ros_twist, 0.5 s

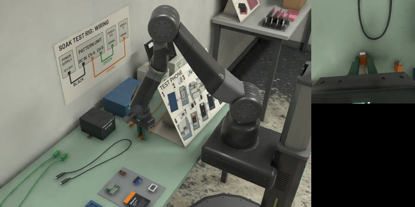R 458 114 14, 0 1 -100, 99 -15 0, 20. Base. Camera -215 1075 1074, 43 -68 -60, -85 -53 -1

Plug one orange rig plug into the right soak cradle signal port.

twist: {linear: {x: 0.006, y: 0.000, z: 0.066}, angular: {x: 0.00, y: 0.00, z: 0.00}}
gripper: {position: 0.010}
cmd_vel: {linear: {x: 0.000, y: 0.000}, angular: {z: 0.000}}
